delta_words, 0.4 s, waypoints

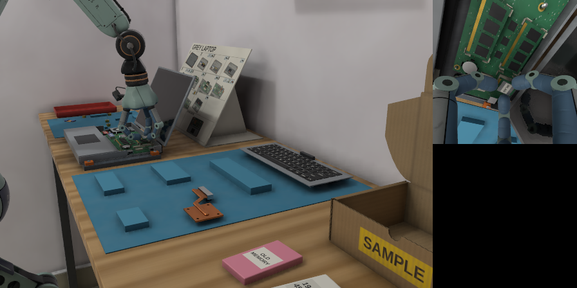R -197 308 1116, 8 100 4, 92 -9 39, 23, tips 0 -20 132, 18 9 133, -17 9 132. Base. Camera 345, 0 28 96, 100 2 0

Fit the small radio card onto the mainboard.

R right 1 down 9 ccw 3 close 16t500500500i496499498m503500498 B500500500
